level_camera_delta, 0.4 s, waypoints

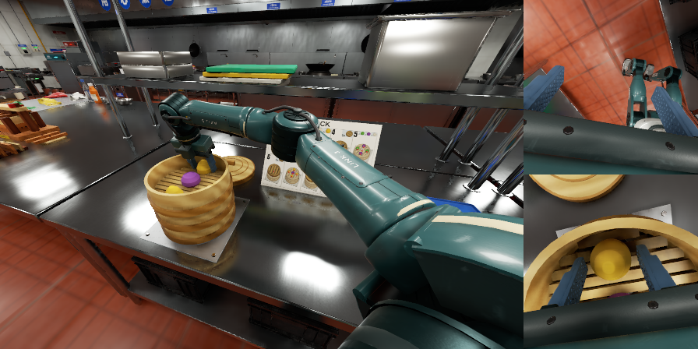R -194 315 514, 8 96 27, 96 0 -29, 62. L -523 75 -11, 0 100 0, 85 0 53, 110. Base. Head -32 34. Camera 1283, 0 56 83, 100 0 0

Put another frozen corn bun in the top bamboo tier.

R521443496499502500504 B500500500
